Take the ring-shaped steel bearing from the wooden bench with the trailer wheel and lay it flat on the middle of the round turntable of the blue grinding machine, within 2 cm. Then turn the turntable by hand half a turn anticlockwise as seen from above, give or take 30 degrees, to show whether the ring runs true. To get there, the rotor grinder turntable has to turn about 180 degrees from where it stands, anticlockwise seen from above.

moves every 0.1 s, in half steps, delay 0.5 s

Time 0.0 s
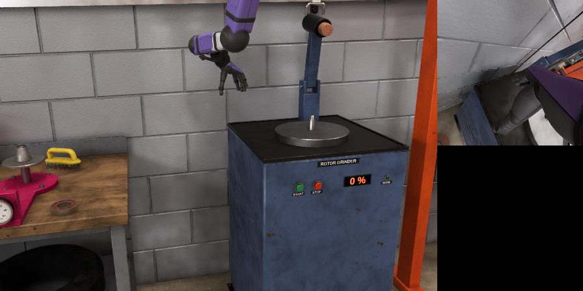C516 R513570699501600500573499569093t515490622i521603619m504605623r487605619l472601598e513510610

hold
B500504500
B500514500
B500528500
B500541500
B500552500
B500559500
B500562500
B500561500
B500558500
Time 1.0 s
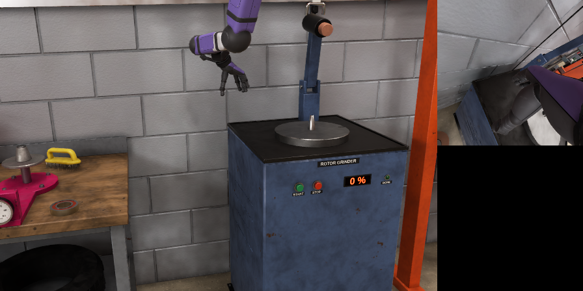C516 R515570689501600500573499569093t515490622i521603619m504605623r487605619l472601598e515510600

B500550500
B500540500
B500527500
B500513500
hold
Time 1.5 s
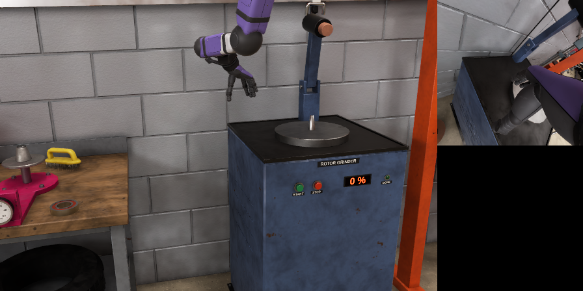C516 R522570654501600500573499569093t515490622i521603619m504605623r487605619l472601598e522510568

hold
hold
hold
hold
Ri500501500
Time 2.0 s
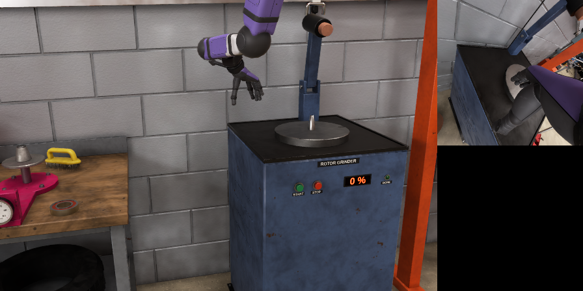C516 R524570644501600500573499569093t515490622i521603619m504605623r487605619l472601598e525510556

Rt500495499i500507497m500503498r500501500
Rt498485495i500513493m500512493r500507496l500503498
Rt498479489i500521485m500520487r500516491l499509494
Rt502478485i500521483m500519486r500521485l498516486
Rt501486487i500514486r500519484l498517484
Rt501494493m500509491l497514484
Rt500498497
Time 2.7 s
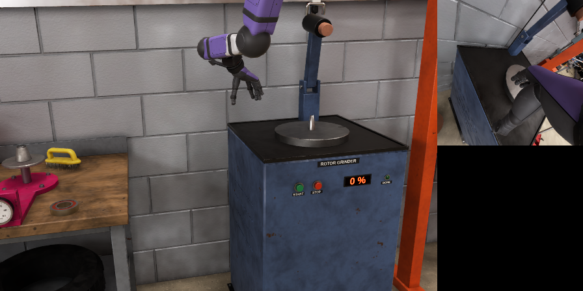C516 R524570645501600500573499569093t514485621i521610616m504609621r487607619l472602598e524510556

Rr500502497
R496500498500498500500t500505503i500494506m500494506r500493505l502496505
R486498494500492498500t500509508i500489510m500489510r500494505l502495507
R474496487502484496500t500506505i500498501m500499500l502496505
R456494479502474492500t500499499i500498501m500499501r500497503l501498503
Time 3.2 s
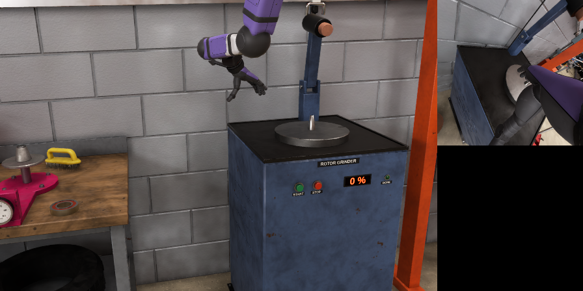C516 R524570645501600500573499569093t515463606i521630599m504631604r487631601l468623578e524510556

R443494473502468490500t500502501i500497503m500497503r500496504l501497504
R435492468502464490500t500503503i500496504m500496504
R437492469504462490500t500504501i500496503m500496503
R439492469504462492500t500502502i500498501m500498501
R439492469504464492500t500509504i500495503m500497501
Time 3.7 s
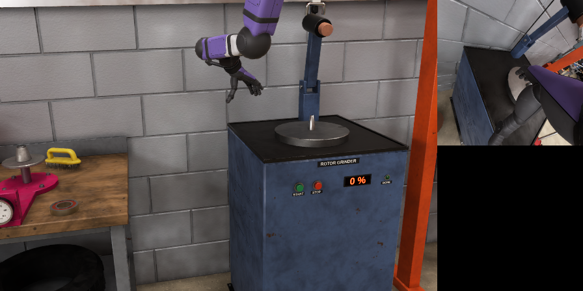C516 R519569642504600501564496577093t515469611i521625604m504627607r487625606l470619583e525512552

R437492469504464490500t499500500i500500501m500499500
R435494466504464490500t500499500
R437492467504462492500t500496499i500502499m500501500
R439492465504462492500
R439492467504464492500t500500501
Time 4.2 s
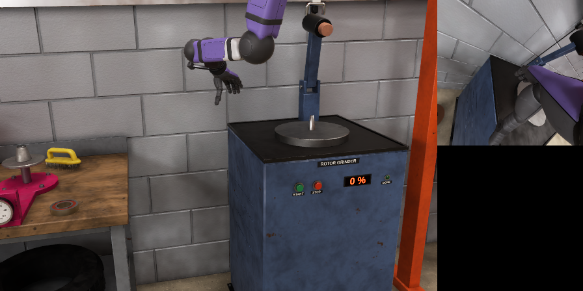C516 R502567634512599507534489593093t515473613i521619609m504621612r487622609l471616587e526514543

R437492467504464492500
R437492467504464492500
R437492465506462492500
R437492465506462492500
R441494463506464492500
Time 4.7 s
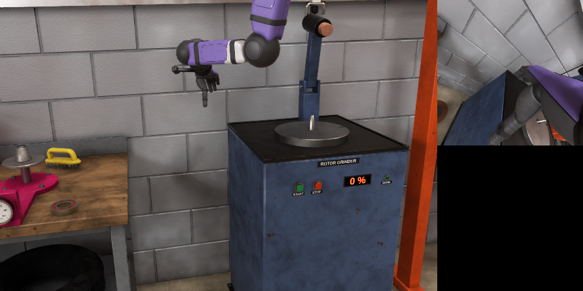C516 R483565625517597517496483599093t515473614i521620609m504621612r487622609l471616587e529516536

R439492465506464492500
R439492465506462492500
R437492465506462492500
R439492463506464494500
R439492463508464494500
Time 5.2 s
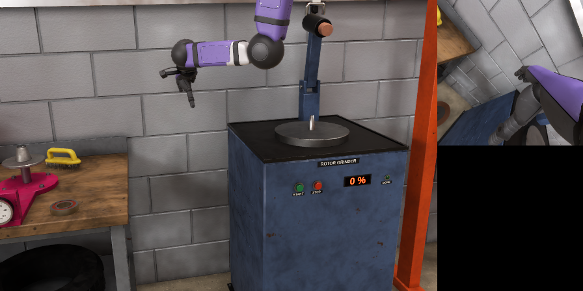C516 R468563616517595527464480591093t515473615i521620609m504621612r487622609l471616587e531516532

R441494463508462494500
R441494463506462494500
R441492463506462494500
R439490463508464494500
R439492461508464494500
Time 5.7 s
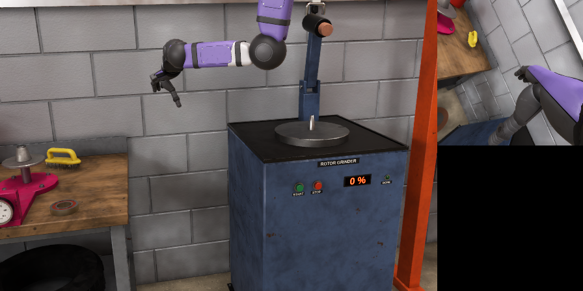C516 R451560607513591539434479572093t515473615i521620609m504621612r487622609l471616587e532516531

R439492461508462494500
R441492461508462494500
R443492463508462494500
R441492461508464496500
R441492463508464496500
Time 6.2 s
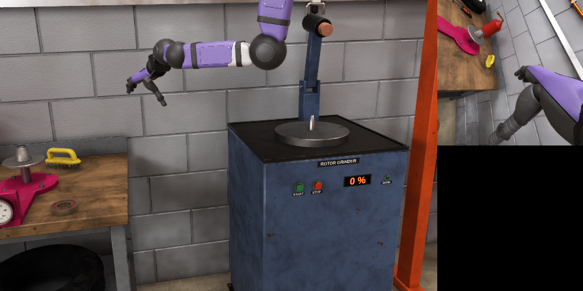C516 R434558597503588548412480544093t515473615i521620609m504621612r487622609l471616587e531516530

R441492461508462496500
R443492463510462496500
R443492461510464496500
R443494459508464496500
R443492461508462496500
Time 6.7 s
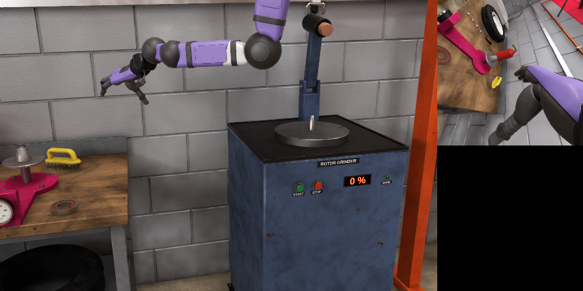C516 R418556587490584553402483509093t515473615i521620609m504621612r487622609l471616587e527516531

R443492461510462496500
R443492461510462496500
R443492461508462498500
R443492461508464498500
R443492459510464498500
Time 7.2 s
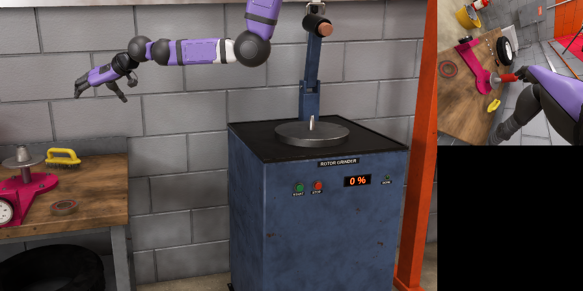C516 R400554575473579555405488470093t515473615i521620609m504621612r487622609l471616587e520514534

R443492459510462498500
R445494461508462498500
R449492465508466498500
R461494471506474498500
R476496481504484498500
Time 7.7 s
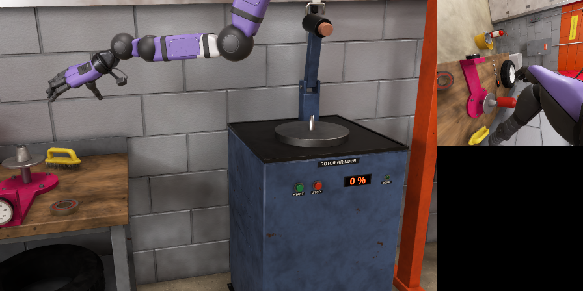C516 R385552565458576551419494442093t515473615i521620609m504621612r487622609l471616587e508509538

R490500492502492500500
hold
hold
hold
R500500500
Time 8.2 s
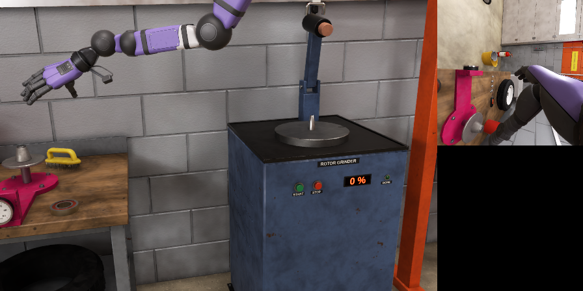C516 R374550556447573543437500422093t515473615i521620609m504621612r487622609l471616587e495503542

hold
R500502500
R500508500e500508500
R500518500e500518500
R500526500e500528500
R500532500e500536500
R500540500e500540500
R500548500e498540500
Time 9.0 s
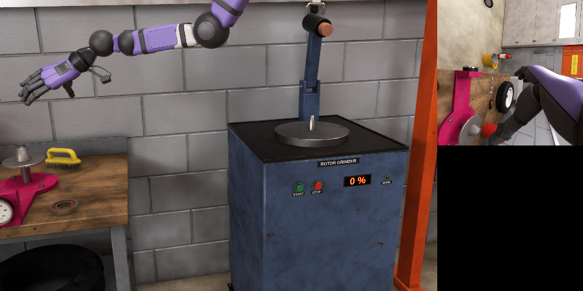C516 R373550556446573543438500422093t515473615i521620609m504621612r487622609l471616587e495503542

R500552500e498540500
R500546500e500540500
R500540500e500540500
R500538500e500540500
R500540500e500540500
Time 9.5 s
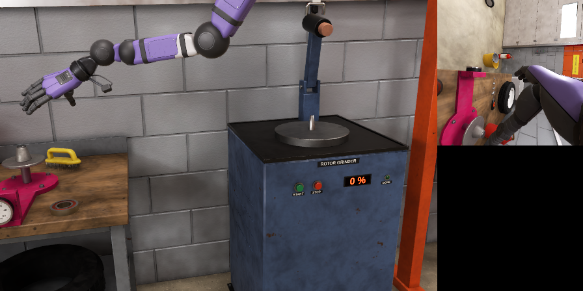C516 R373559556446573543438500422093t515473615i521620609m504621612r487622609l471616587e495512542

R500540500e500540500
R500540500e500540500
R500540500e500540500
R500538500e500540500
R500538500e500540500
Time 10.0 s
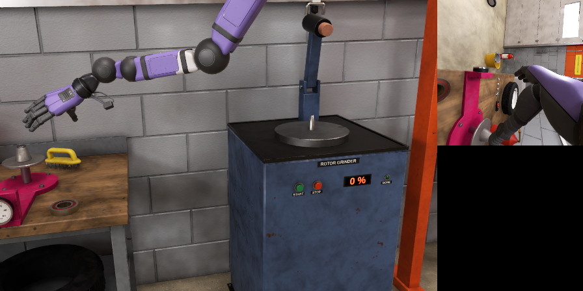C516 R373573556446573543438500422093t515473615i521620609m504621612r487622609l471616587e495523542

R500542500e500540500
R500542500e500540500
R500540500e500540500
R500538500e500540500
R500538500e500540500
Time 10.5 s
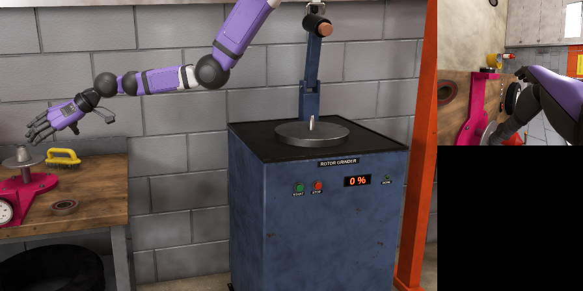C516 R373583556446573543438500422093t515473615i521620609m504621612r487622609l471616587e495533542

R500538500e500540500
R500540500e500540500
R500540500e500540500
R500540500e500540500
R500538500e500540500
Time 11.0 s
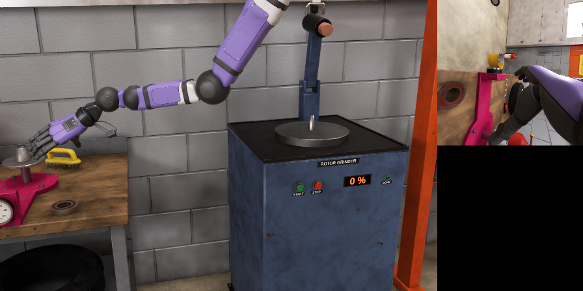C516 R373593556446573543438500422093t515473615i521620609m504621612r487622609l471616587e495544542

R500538500e500540500
R500542500e500540500
R500540500e500540500
R500538500e500540500
R500540500e500540500
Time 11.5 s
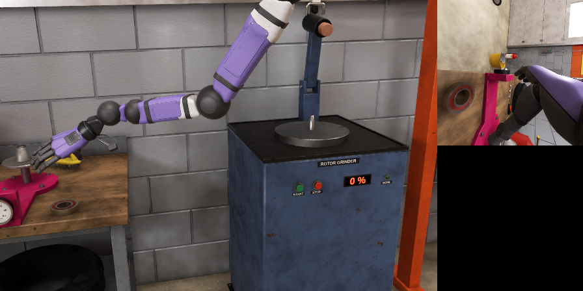C516 R373604556446573543438500422093t515473615i521620609m504621612r487622609l471616587e495555542

R502540500e500540500
R500538500e500540500
R500536500e500540500
R500532500e500540500
R500522500e500534500
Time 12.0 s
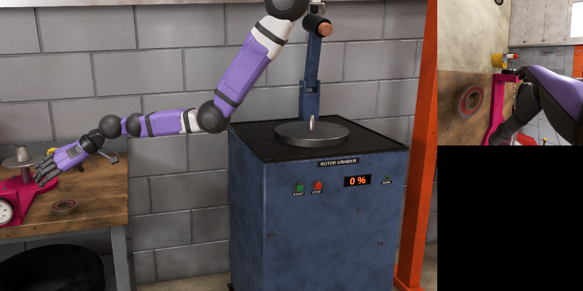C516 R373614556446573543438500422093t515473615i521620609m504621612r487622609l471616587e495566542

R500514500e500522500
hold
hold
hold
R496512506t500506502i500493505m500495504r500493504l501495505
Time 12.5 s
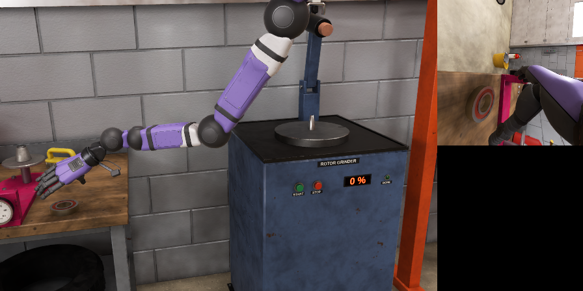C516 R373624556446573543438500422093t515473615i521620609m504621612r487622609l471616587e495576542

R492522514
R487536526i500493504m500495503r500494504l501495504
R483546532t500502500i500497502m500495503r500497503l500497503
R487546526500500498500r500498502
R494540512t500501500
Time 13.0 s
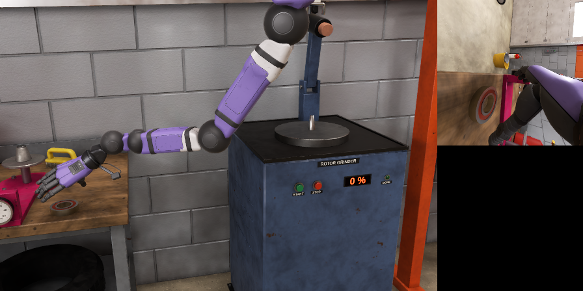C516 R373626556446573543438500422093t515474615i521619610m504621613r487621610l471615588e495577543

R498534502t500502501i500499500m501500500
R500528500t500506502i500496501m500498500
R498516500t500502501i500499500m500501500
R500506500i500501499m500500501
Ri500502499
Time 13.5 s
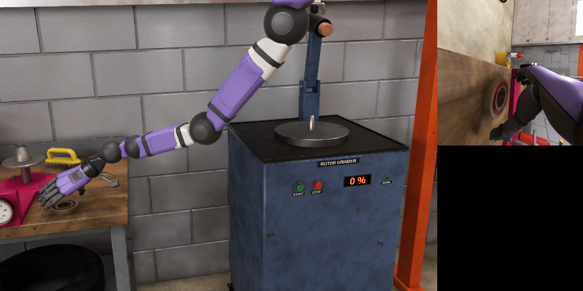C516 R370636562447573543438500422093t515479616i521612614m504613618r488614615l472609593e488571547

hold
Rt500503502i500498502m500495503r500495503l500497502
R500502500t500512504i500490506m500487504r500487505l500490507
R500506500m500487504r500487504
Ri500488505m500488502r500489502l500491506
Ri500490503m500489500r500489500l501492504
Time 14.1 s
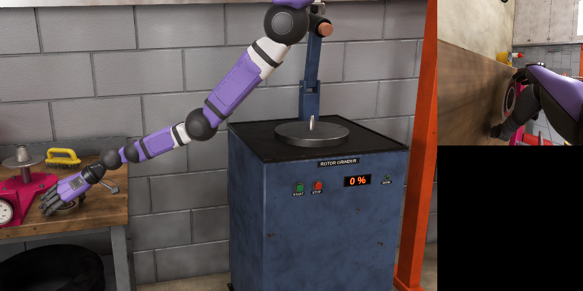C516 R370640562447573543438500422093t515483618i521611614m504613619r488614615l472609593e486569547

Rt500502500i500489503m500488500r500488500l501491504
Rt500490497i500489503m500495500r500495500l501492503
Rt500492497i501495501m499500500r500497500l500498501
Rt500518502i500494501m500497500l500499500
Rt501539502i500487502m500492500
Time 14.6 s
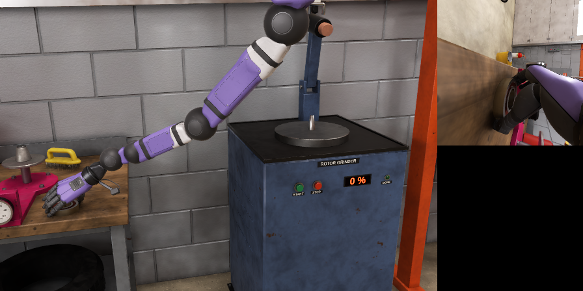C516 R370641562447573542438500422089t515494622i521600620m504597623r488597620l472597601e485569547

Rt502549498i500479502m500488499
R502502500500500500500i500477502m500487499
Ri500475502m500485498r500499500l500499501
Ri500474502m501484498
R500492500t504540495
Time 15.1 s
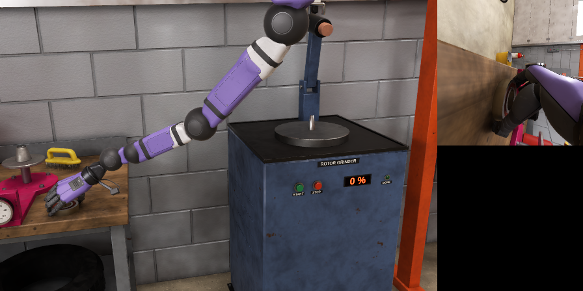C516 R370641562447573542438500422083t514496622i520596621m504592623r488590619l472591603e485569547

R500478500m501484499
R500452500
R498430500
R498420500t499541496m500485499
R500424500
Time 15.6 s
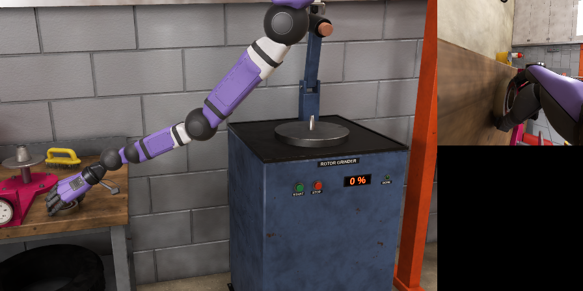C516 R370640562447573542438500422081t515498623i521596621m504592623r488589619l472589604e486569547

R498442500
R498464502
R498482500t498541495m500486499
hold
hold
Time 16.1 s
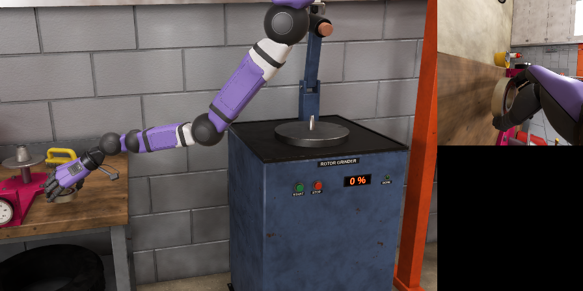C516 R370624562447573542438500422081t518498623i522596621m504591623r488589619l472589604e491573546

hold
hold
hold
hold
R498496502
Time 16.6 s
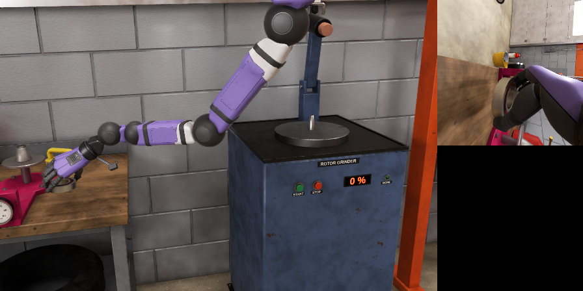C516 R370620562447573542438500422081t516498623i522596621m504592623r488589619l472589604e491573546

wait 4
R498492500
R498482500e500484500
R498468500e500468500
R498456500e500458500
R500450500t498540496m501485499e500458500
R500444500e500458500
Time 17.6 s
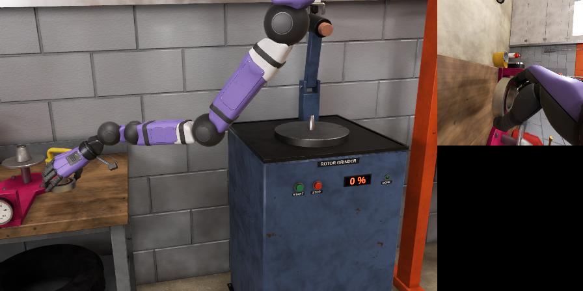C516 R370619562447573542438500422081t516498623i522596621m504592623r488589619l472589604e490573546

R500450500e500458500
R500456500e500458500
R500458500e500458500
R500456500e500458500
R498454500e500458500
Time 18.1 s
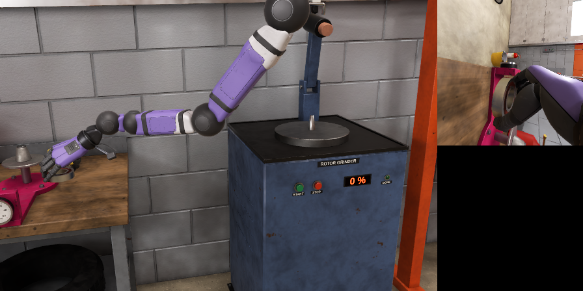C516 R370608562447573542438500422081t515498623i522596621m505592623r488589619l472589604e490563546

R500458500e500458500
R500454500t501540496i498474502e500458500
R500454500e500458500
R498454500e500458500
R498458500e500458500
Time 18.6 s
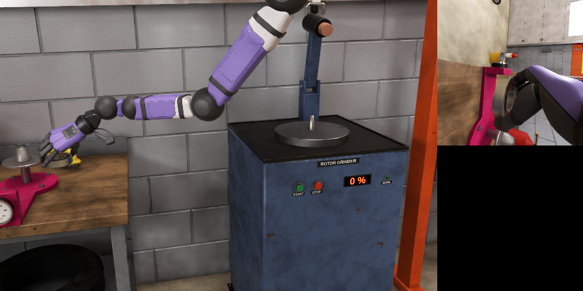C516 R370596563447573542438500422081t515498623i522596621m505592623r488589619l472589604e490552546

R500458498e500458500
R500456498e500458500
R500456500e500458500
R498458500e500458500
R500466500e500458500
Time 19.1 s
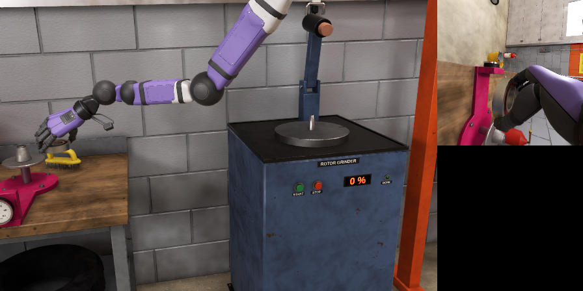C516 R370585563447573542438500422081t515498623i522596621m505592623r488589619l472589604e490540546

R500476500t502540496i498474502e500468500
hold
hold
hold
hold
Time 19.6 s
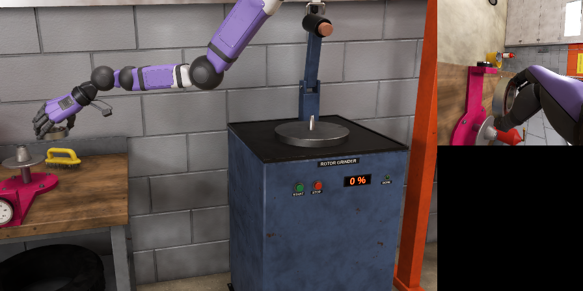C516 R370575562447573542438500422081t515498623i522596621m505592623r488589619l472589604e490529546

hold
B500499499
B500499491
B500500476
B500501459
Rt499540496i498473502 B500500445
B500500435
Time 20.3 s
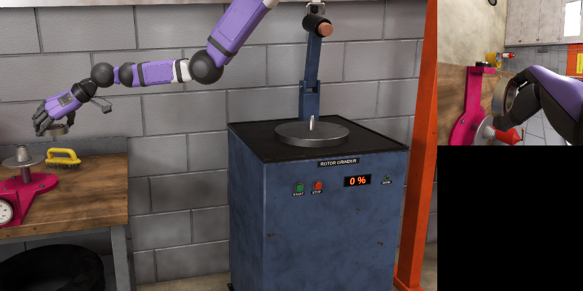C516 R370574563447573542438500422081t517497623i521596621m505591623r488589619l472589604e490527547

B500500432
B500500434
B500500441
B500500452
B500500467
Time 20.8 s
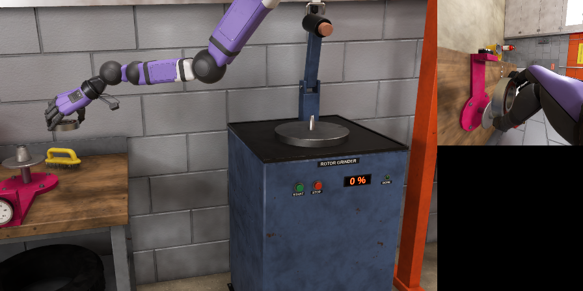C516 R376574585453573549428500431081t517497623i521596621m505591623r488589619l472589604e494527555

Rt498540496m501487499 B500500484
hold
hold
hold
hold
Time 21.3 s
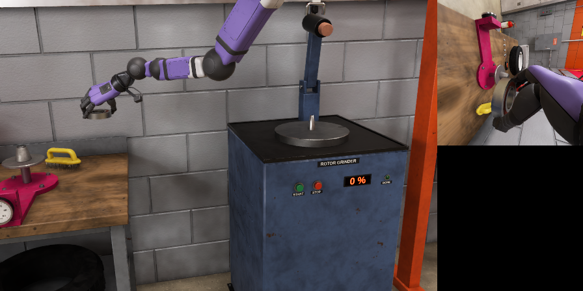C516 R393574620464573558415500448081t517497623i521595622m505591623r488589619l472589604e501527564

R513498502500504500500
R530498502500508500500
R559500504500514500500
R579498508500520500500
R599500509500524500500
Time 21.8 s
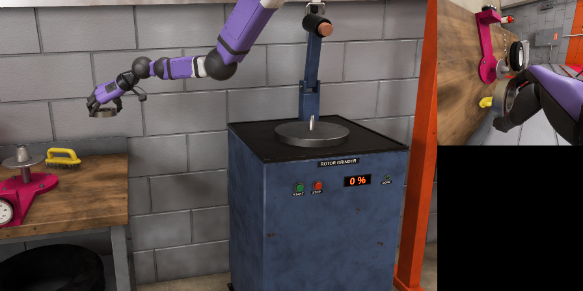C516 R394574622465573559414500449081t516497622i521595622m505591623r488589619l472589604e501527564

R606500511500526500500
R608500510500526500500
R606498511500526500500
R607498513500528500500
R607500513502528499500
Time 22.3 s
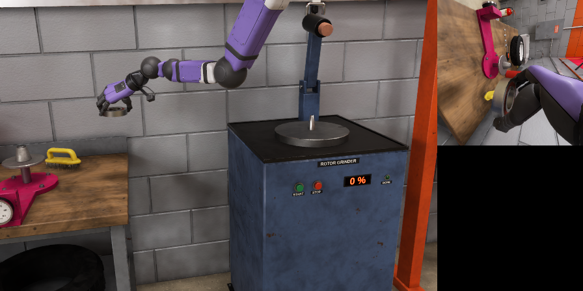C516 R408574624473573562408500460081t516497622i521595622m505591623r488589619l472589604e513536556

R607500513502528499500
R607500513500528500500
R607498513500526500500
R608500512500526500500
R608500512501528497500
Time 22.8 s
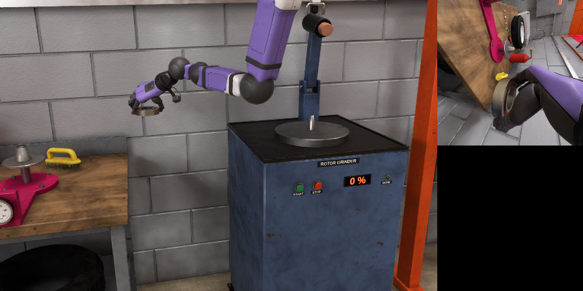C516 R438574627489573567401500484081t516497622i521595622m505591623r488589619l472589604e531544542

R607500513501528497500
R605500514500528500500
R607500515500528500500
R607500515500526500500
R607500513500526500500
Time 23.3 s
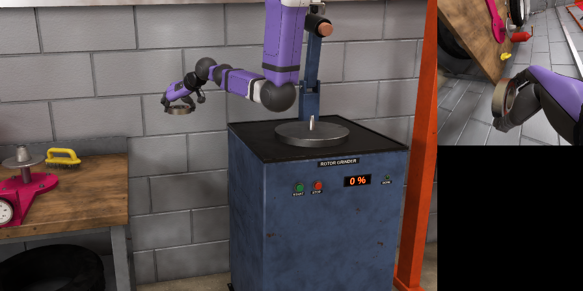C516 R468575630505573568400499508081t516497622i521595622m505591623r488589619l472589604e542546529

R607498513501528497500
R607498513501528497500
R607500515500528500500
R609500514500526500500
R607498515499526498500
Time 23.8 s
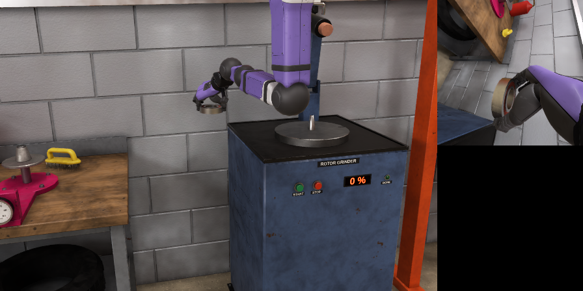C516 R497576633522574564406499533081t516497622i521595622m505591623r488589619l472589604e546546518

R607498515499528498500
R607498515502528499500
R609500514502526499500
R609500514500526500500
R608498517499528498500
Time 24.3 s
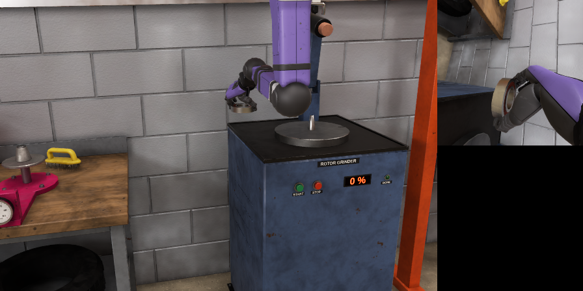C516 R527576637537573557417500555081t516497622i521595622m505591623r488589619l472589604e544545513

R607500515499528498500
R607500513500526500500
R603498514500526500500
R590498514500524500500
R565498509499516498500
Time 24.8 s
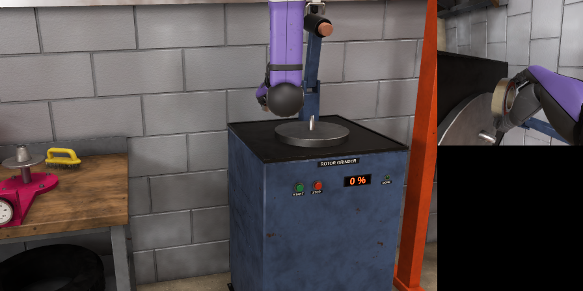C516 R557576640550573546433499574081t516497622i521595622m505591623r488589619l472589604e541545517

R540498505499510498500
R518498502
hold
Rt500539496i498473502m500486499
hold
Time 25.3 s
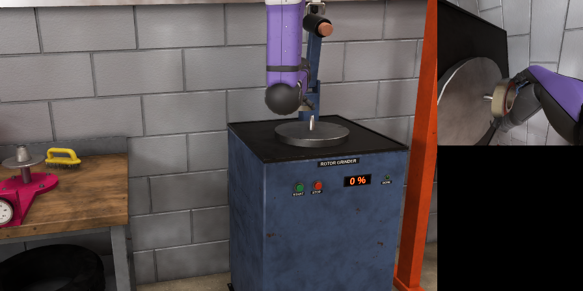C516 R583577643559573533452500588081t516497622i521595622m505591623r488589619l472589604e543546526

R499496503
R501498510
R506502523
R514506544
R519510559
R518518563
